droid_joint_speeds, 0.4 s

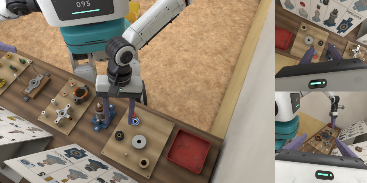R joints -21 59 53 118 -42 91 -57, 304 -285 224, 20 91 -36, 98 -17 11, 128. L joints 126 23 -122 98 -70 56 59, 521 64 114, 28 -16 -95, -12 -98 13, 63. Torso joints 255. Camera 842 119 788, -53 3 -85, 14 99 -6

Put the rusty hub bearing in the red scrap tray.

[0.00, 0.00, 0.00, 0.00, 0.00, 0.00, 0.00, 0.00, 0.39, -0.07, -0.02, 0.94, -1.03, -0.53, 0.63, 0.51, 0.000]
